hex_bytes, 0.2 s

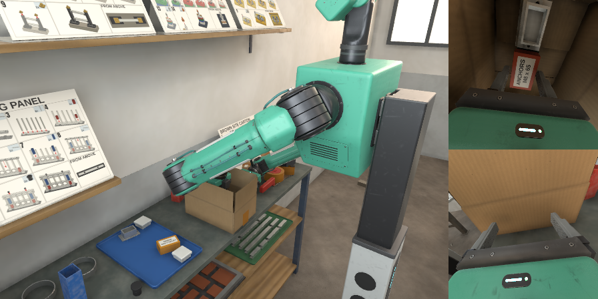R 70 754 1325, -59 22 -77, -79 0 61, 110. L -17 747 1203, -1 100 0, 60 1 80, 56. Base. Camera 1619, 0 39 92, 100 -1 0

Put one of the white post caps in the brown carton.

8008008008008008000048058055D58027FB7E6761800800800
